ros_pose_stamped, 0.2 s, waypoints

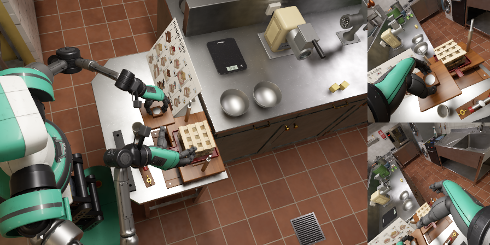R 452 -114 535, 55 62 -56, 65 -74 -18, 96, tips 15 -12 123, 21 106 124, 4 106 125, -13 107 122, -28 104 102. L 455 126 274, 0 -22 -98, -100 -1 0, 37, tips 16 -21 125, 23 -72 126, 6 -72 125, -10 -43 56, -22 -42 51. Base. Camera 287 -431 1424, 20 37 -90, 95 -30 9
right_pose: {position: {x: 0.4517, y: -0.1144, z: 0.5349}, orientation: {x: -0.840, y: -0.271, z: -0.406, w: 0.238}}
right_gripper: {position: 0.0960}
right_thumb: {thumb_x: 0.0150, thumb_y: -0.0120, thumb_z: 0.1231}
right_index: {index_x: 0.0211, index_y: 0.1056, index_z: 0.1242}
right_middle: {middle_x: 0.0040, middle_y: 0.1063, middle_z: 0.1253}
right_ring: {ring_x: -0.0125, ring_y: 0.1067, ring_z: 0.1216}
right_little: {little_x: -0.0281, little_y: 0.1043, little_z: 0.1022}
left_pose: {position: {x: 0.4550, y: 0.1258, z: 0.2736}, orientation: {x: 0.706, y: -0.700, z: 0.076, w: 0.078}}
left_gripper: {position: 0.0365}
left_thumb: {thumb_x: 0.0164, thumb_y: -0.0208, thumb_z: 0.1246}
left_index: {index_x: 0.0233, index_y: -0.0724, index_z: 0.1256}
left_middle: {middle_x: 0.0059, middle_y: -0.0722, middle_z: 0.1250}
left_ring: {ring_x: -0.0100, ring_y: -0.0431, ring_z: 0.0560}
left_little: {little_x: -0.0220, little_y: -0.0422, little_z: 0.0509}
base: {forward: 0.0000, left: 0.0000, turn_left: 0.000}

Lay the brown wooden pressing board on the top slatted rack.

right_pose: {position: {x: 0.4506, y: -0.1139, z: 0.5354}, orientation: {x: -0.839, y: -0.272, z: -0.406, w: 0.238}}
left_pose: {position: {x: 0.4860, y: 0.0811, z: 0.2703}, orientation: {x: 0.707, y: -0.699, z: 0.079, w: 0.076}}
left_gripper: {position: 0.0216}
left_thumb: {thumb_x: 0.0184, thumb_y: -0.0438, thumb_z: 0.1191}
left_index: {index_x: 0.0229, index_y: -0.0609, index_z: 0.1224}
left_middle: {middle_x: 0.0063, middle_y: -0.0620, middle_z: 0.1217}
left_ring: {ring_x: -0.0101, ring_y: -0.0429, ring_z: 0.0559}
left_little: {little_x: -0.0217, little_y: -0.0422, little_z: 0.0509}
base: {forward: -0.0001, left: 0.0001, turn_left: 0.000}
